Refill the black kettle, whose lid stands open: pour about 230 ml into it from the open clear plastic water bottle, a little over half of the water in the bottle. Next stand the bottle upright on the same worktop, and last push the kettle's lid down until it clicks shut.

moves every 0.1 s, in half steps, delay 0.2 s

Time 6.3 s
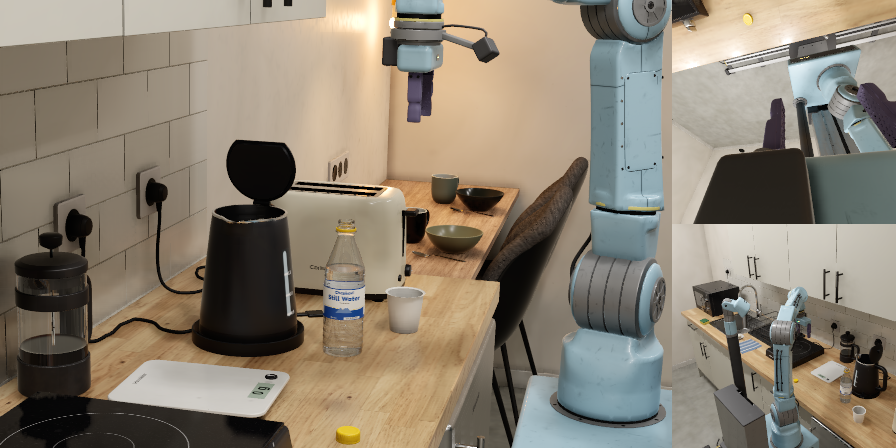C512 R526541607500600501525499597072e600503642

hold
B500503500
B500509500
B500518500
B500528500
B500537500
B500544500
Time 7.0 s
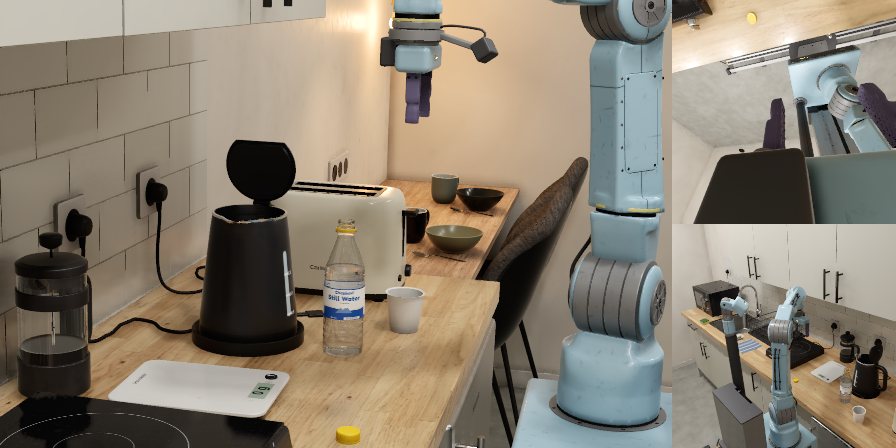C512 R525541603500600501525499597072e599503639

B500551500
B500557501
B500562501
B500564500
B500566500
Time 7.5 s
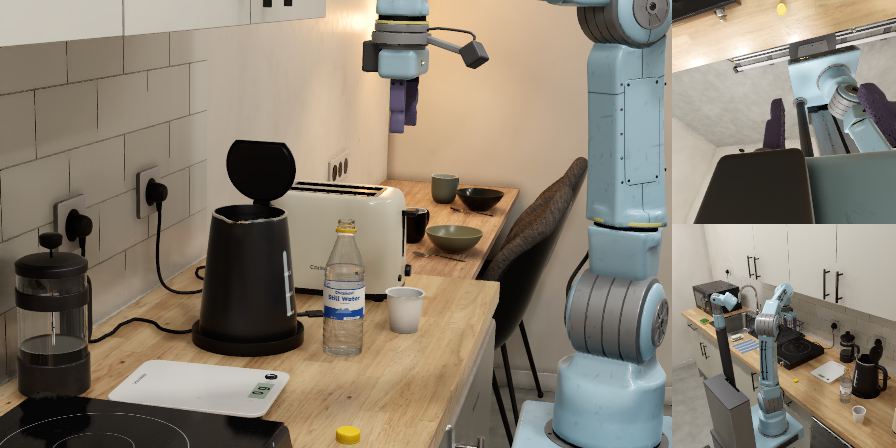C512 R518541573500600501525499597072e591503608

B500567500
B501567500
B501566500
B500562501
B500558501
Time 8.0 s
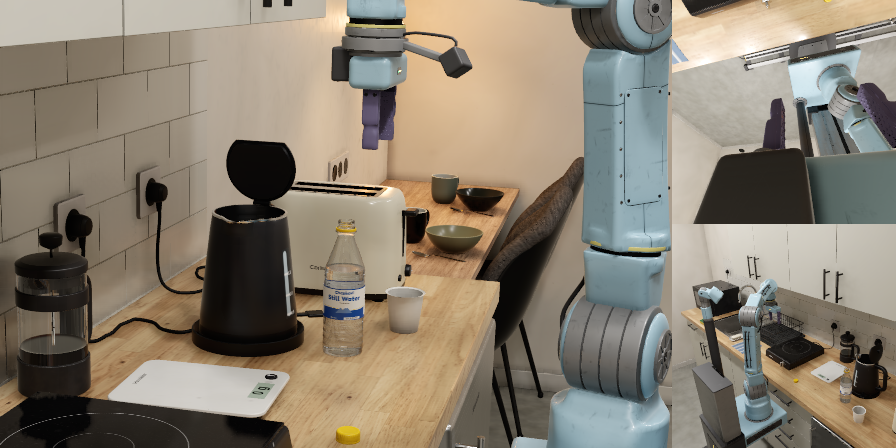C512 R509542538500600501525499597072e582503573

B500552500
B500546500
B500538500
B500530500
B500521500
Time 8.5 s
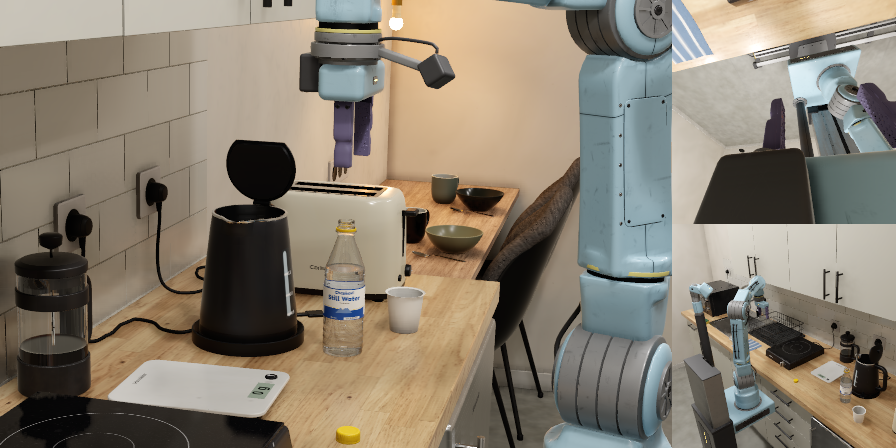C512 R503541513500600501524499597072e577503550

B500512500
hold
hold
hold
hold
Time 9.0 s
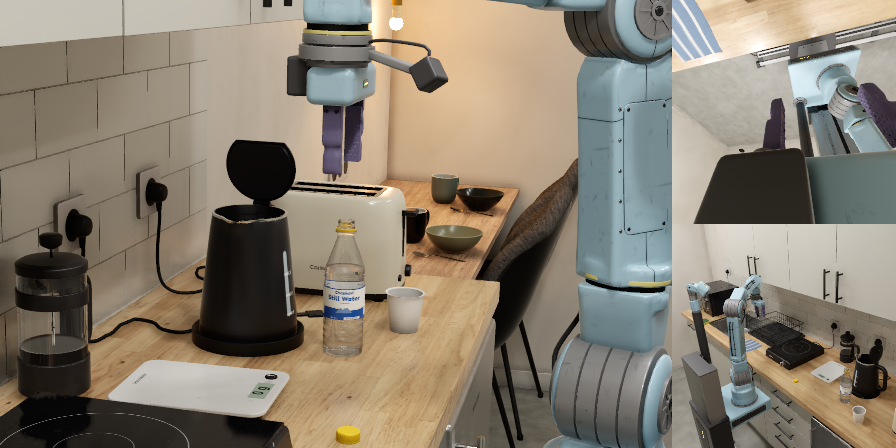C512 R501541505500600501524499597072e574503540

hold
hold
R490504521500506506500
R479510543502512513500
R468516569507514519500
R460524584509512523500
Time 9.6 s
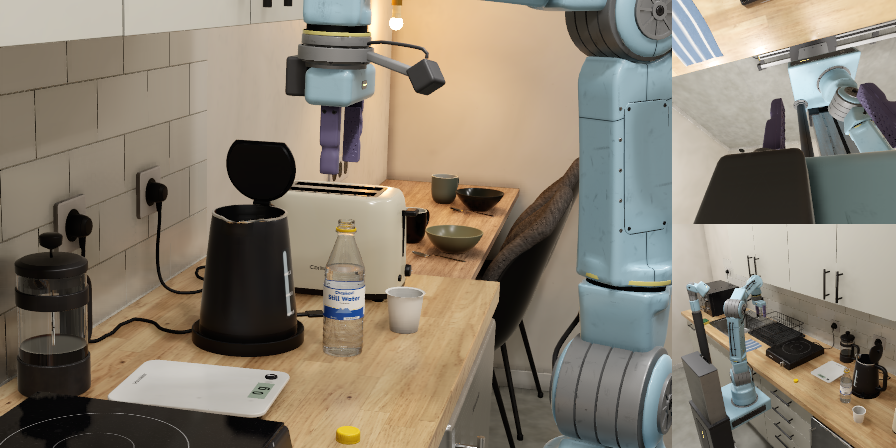C512 R500542508497600501527500596072e575503541

R455530593509506526500
R454532598509500526500
R457534597509496526500
R459536599511494527500e520504535
R464536598509492526500
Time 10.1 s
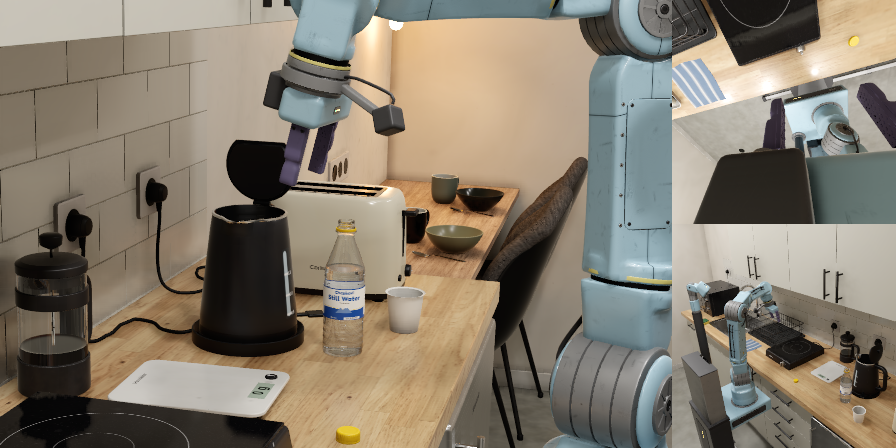C512 R487550534473596509532499595072e580503550

R467536598508492525500
R470538600508498528500
R474538601508502528500
R480540604508506525500
R486540603509512523500e500502503
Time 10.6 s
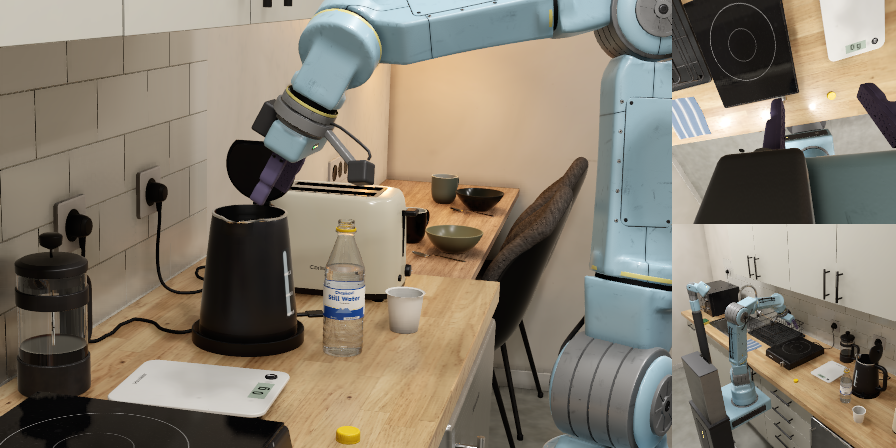C512 R478560561451586514528500596072e585504556

R492540603509520523500e494498492
R499540604511524525500e484496476
R506542605512526523500
R512540597512524520500
R511528567508516515500
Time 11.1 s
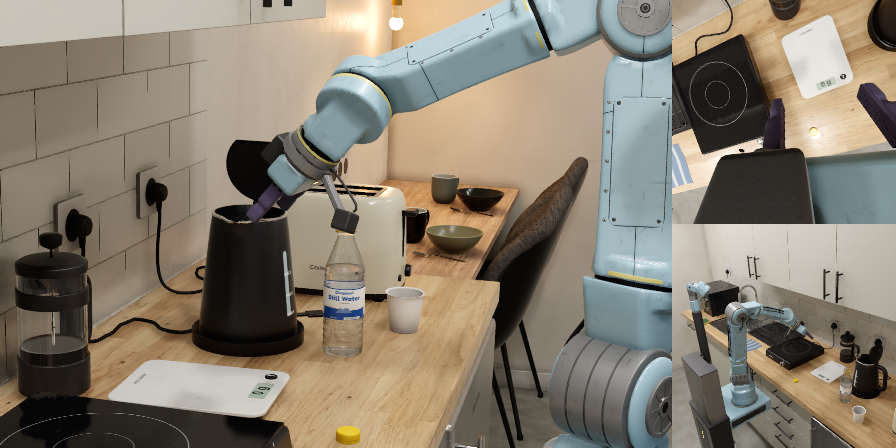C512 R476570586438574528542500591072e583504554

R507514532505508510500
R504508517503506505500
R504506514
R503506515503504503500
R504504514503504503500
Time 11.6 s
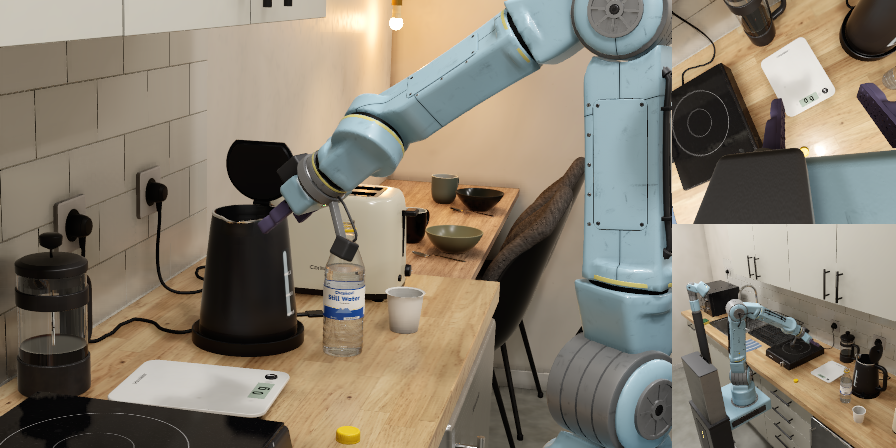C512 R478576598435565539551500586072e576503547

R504506514503504503500
R502510513500502503500
R504512511500502503500
R502510513500502503500
R504504517503504503500
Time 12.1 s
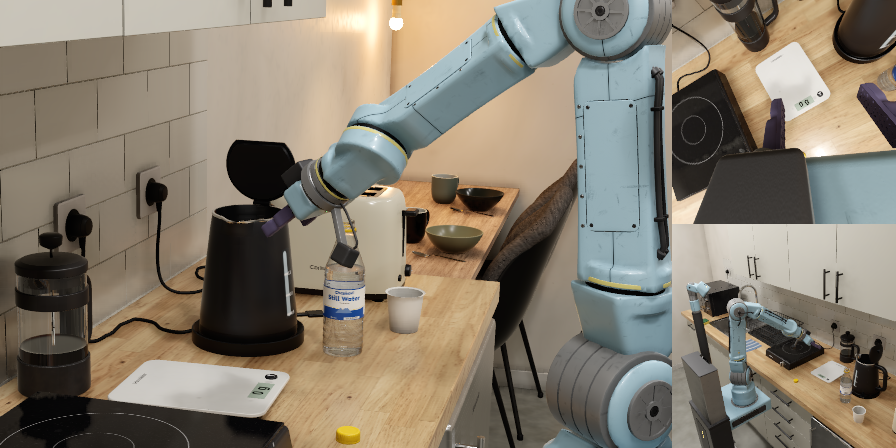C512 R479578602435563542554500584072e573503545

R506502515503506503500
R507502514505506504500e491500492
R504504511e501510498
R511510530503508505500
R523524559510518513500
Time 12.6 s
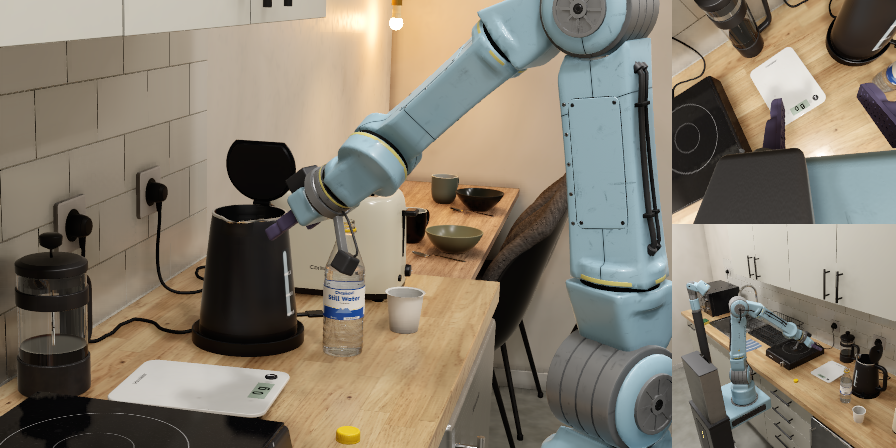C512 R481580606435560546557499582072e569504542

R532544577514524517500
R537546586516526519500
R541546587517528517500
R541548582520528517500
R545550577521528515500
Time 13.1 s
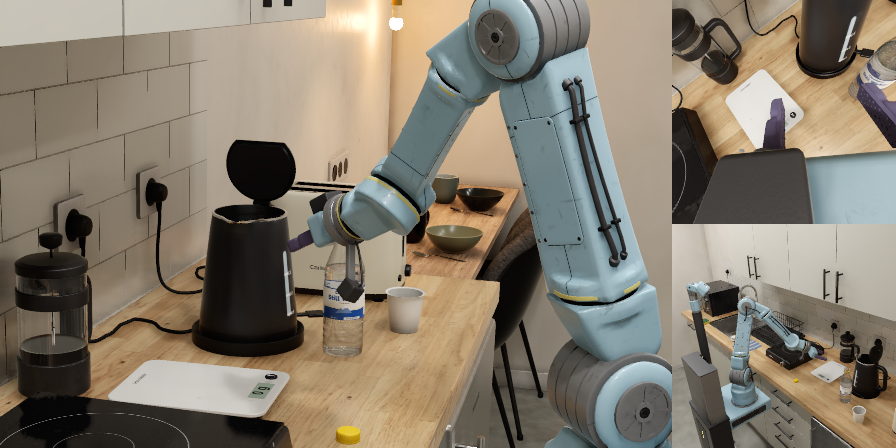C512 R488588624437546563571500571072e549507538

R549550575521528515500e372578543
R548552567521526515500
R546554557521524512500
R543550545516518509500
R532542530509512505500
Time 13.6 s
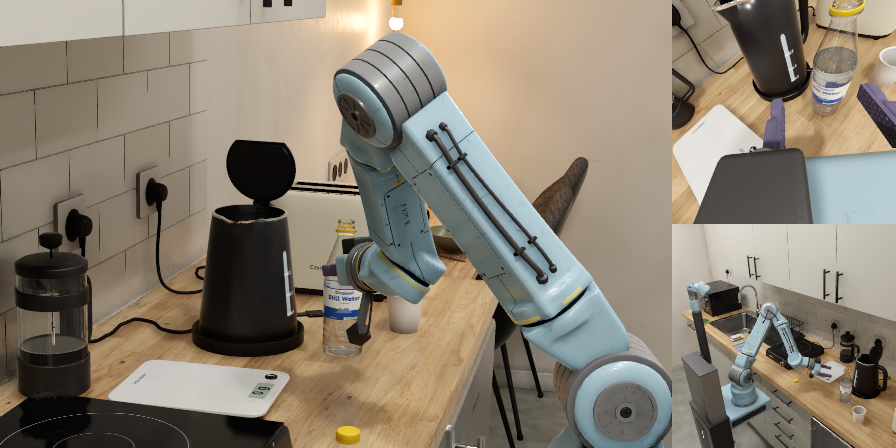C512 R501603645452522585587500549072e511530552

R518528515503506503500
R509514505
R502504501500502500500
R500500500
hold
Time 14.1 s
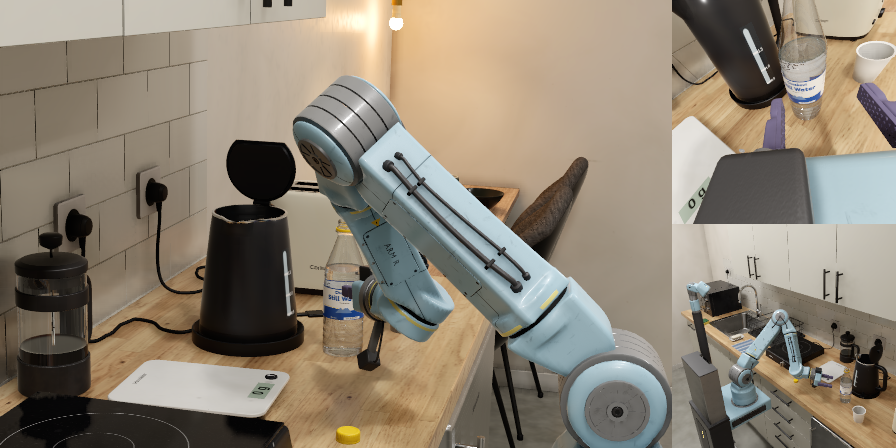C512 R506610649457517589590500544072e504538559

R496500505
R483504514
R473506529
R467506545
R470504554e486524520
